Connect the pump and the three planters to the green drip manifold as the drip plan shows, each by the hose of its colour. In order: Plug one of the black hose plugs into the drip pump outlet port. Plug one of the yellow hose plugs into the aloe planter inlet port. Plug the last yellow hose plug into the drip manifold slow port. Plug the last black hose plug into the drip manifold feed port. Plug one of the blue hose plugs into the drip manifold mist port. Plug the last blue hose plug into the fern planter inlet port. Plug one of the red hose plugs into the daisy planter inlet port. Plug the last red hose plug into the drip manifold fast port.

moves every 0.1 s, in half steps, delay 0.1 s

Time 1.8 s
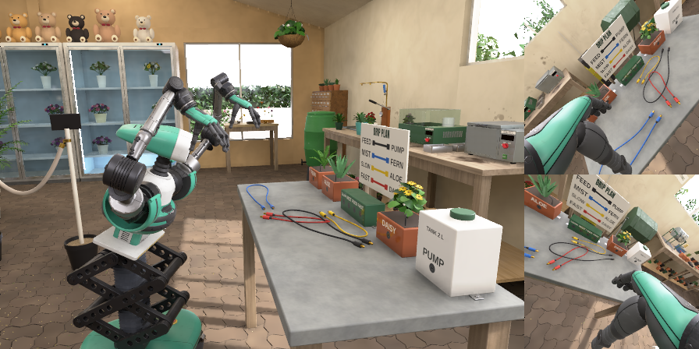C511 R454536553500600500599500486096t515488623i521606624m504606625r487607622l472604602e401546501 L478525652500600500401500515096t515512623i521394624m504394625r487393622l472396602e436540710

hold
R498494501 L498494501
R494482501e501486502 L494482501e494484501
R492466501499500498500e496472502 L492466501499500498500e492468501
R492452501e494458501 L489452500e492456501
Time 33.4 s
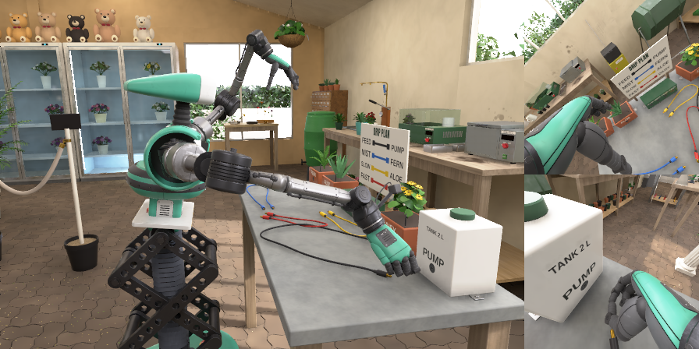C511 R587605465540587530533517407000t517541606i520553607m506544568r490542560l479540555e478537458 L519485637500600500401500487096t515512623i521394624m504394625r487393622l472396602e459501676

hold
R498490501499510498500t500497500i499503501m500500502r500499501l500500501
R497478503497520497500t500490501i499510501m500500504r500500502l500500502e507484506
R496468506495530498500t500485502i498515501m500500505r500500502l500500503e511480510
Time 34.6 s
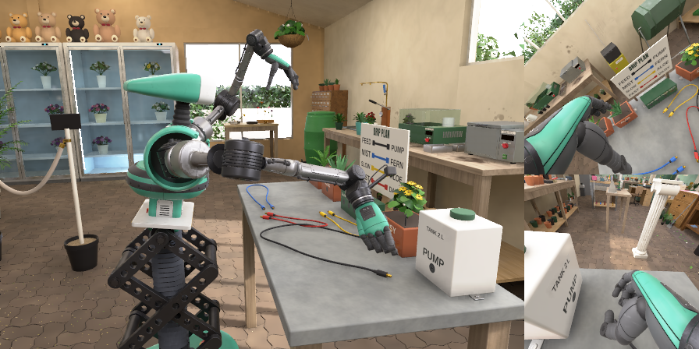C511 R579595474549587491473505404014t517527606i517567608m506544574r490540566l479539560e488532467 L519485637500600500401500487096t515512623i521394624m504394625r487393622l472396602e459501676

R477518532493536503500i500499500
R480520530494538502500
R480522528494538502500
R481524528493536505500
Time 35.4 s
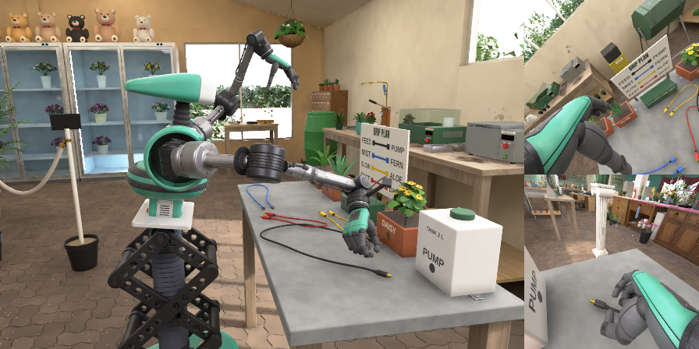C511 R572604483536586465435497424013t517527606i517567608m506544574r490540566l479539560e500538483 L519485637500600500401500487096t515512623i521394624m504394625r487393622l472396602e459501676

R497504503500502500500
hold
hold
R500512489
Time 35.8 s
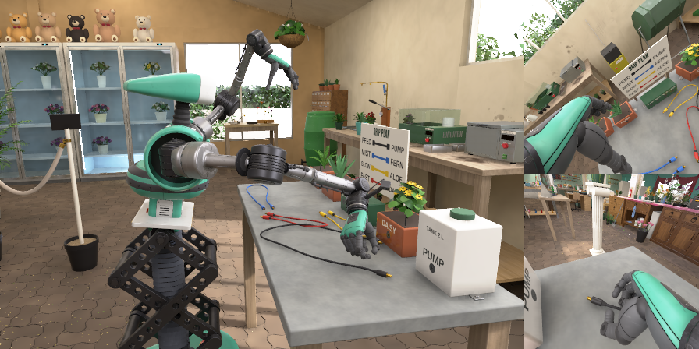C511 R571605483536586465435497424013t517527606i517567608m506544574r490540566l479539560e500538484 L519485637500600500401500487096t515512623i521394624m504394625r487393622l472396602e459501676

R499524478
R501532476
R502532484500498500500
R501528491
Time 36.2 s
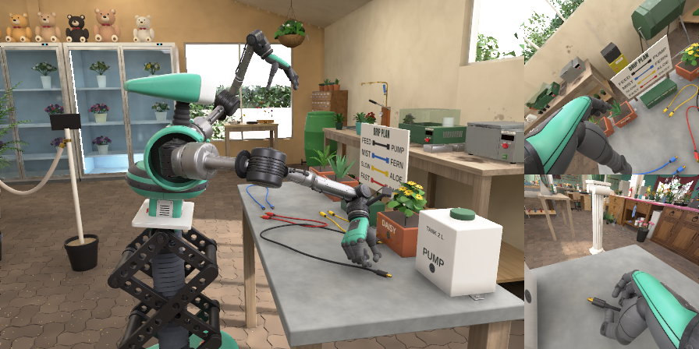C511 R571610479536586465435497424013t517527606i517567608m506544574r490540566l479539560e500541483 L519485636500600500401500487096t515512623i521394624m504394625r487393622l472396602e459501676

R500524496
R499518498
R500516500
hold
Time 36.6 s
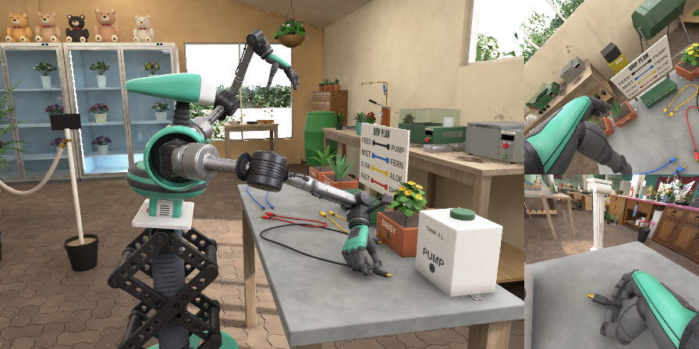C511 R572614479536586465435496424013t517528606i517567608m506544574r490540566l479539560e500543484 L519485637500600500401500487096t515512623i521394624m504394625r487393622l472396602e459501676

hold
R499504498t499499501
hold
Rt499501501i500497500
R499502498t500504501i501495500
Ri501495500
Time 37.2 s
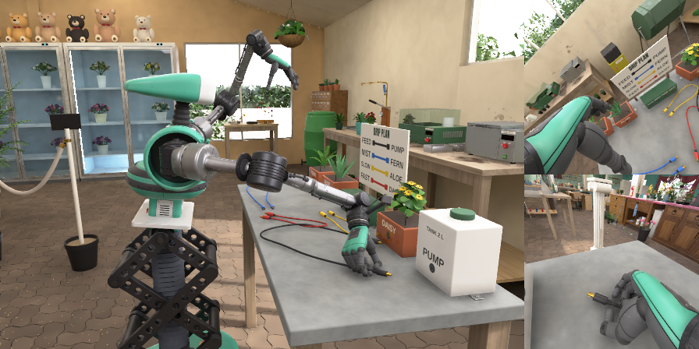C511 R572615479537586465435497424011t518528606i517565608m506544574r490540566l479539560e500543484 L519485637500600500401500487096t515512623i521394624m504394625r487393622l472396602e459501676

Ri501495500
R499500498t499502500i500495500
R497488499t499502500i500495500
R496474502t499503500i500495500
